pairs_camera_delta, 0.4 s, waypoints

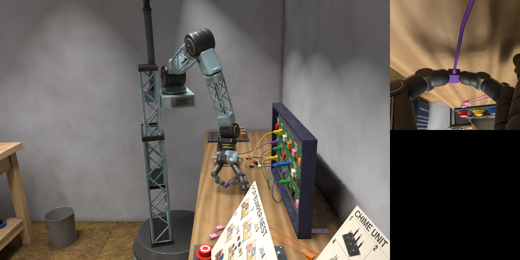R 156 278 1566, -8 99 -15, 91 1 -40, 14, tips 0 -21 157, 30 103 172, 0 16 159, -30 96 176. Base. Camera 753, -5 -96 -28

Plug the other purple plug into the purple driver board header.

position x=-5 y=-11 z=-20 rotation rx=-0.5 ry=-26.3 rz=-7.7 grip=-14 thumb thumb_x=+0 thumb_y=+9 thumb_z=-4 index index_x=+0 index_y=-8 index_z=+4 middle middle_x=+0 middle_y=-15 middle_z=-8 ring ring_x=+0 ring_y=-1 ring_z=+0 | base forward=+0 left=+0 turn_left=+0.1
